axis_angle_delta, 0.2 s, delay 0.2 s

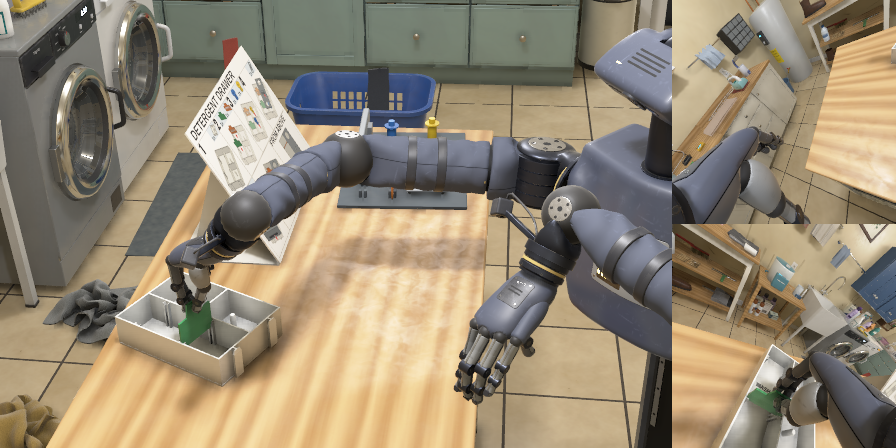R 647 -419 987, 3 -6 -100, 29 -95 7, 0, tips 15 39 124, 24 52 126, 6 53 125, -10 43 55, -22 42 51. L 466 65 1062, 0 0 -100, -100 0 0, 96, tips 15 12 123, 21 -106 124, 4 -106 125, -13 -107 122, -28 -104 102. Base. Camera 1242 797 1909, -50 -70 -51, -80 61 -4

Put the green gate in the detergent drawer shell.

right position: 0.0 0.0 -1.0; rotation: 0.43 -0.84 0.33 0.1; thumb: 0.1 1.1 -0.4; index: -0.1 -0.6 -0.3; middle: 0.0 -0.5 -0.2; ring: 0.0 0.0 0.0; little: 0.0 0.0 0.0
left position: 0.0 0.0 0.0; rotation: 0.05 -1.00 0.03 0.1
base: 0.0 0.0 0.0
